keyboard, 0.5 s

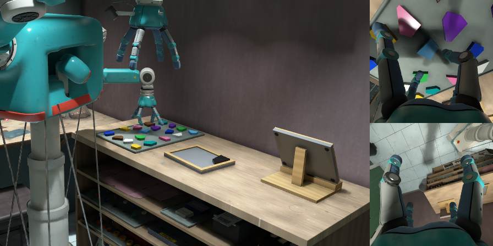R -78 172 1080, 0 100 0, 36 0 93, 126, tips 0 -73 123, 72 0 123, 0 72 123, -72 0 123. L -146 614 2079, 2 100 0, 61 -1 79, 54, tips 0 34 123, 90 0 114, 0 -34 123, -92 0 112. Base. Camera 676, 1 28 96, 100 -5 0

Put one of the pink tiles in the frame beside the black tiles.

L> a48 f15 w56 q16
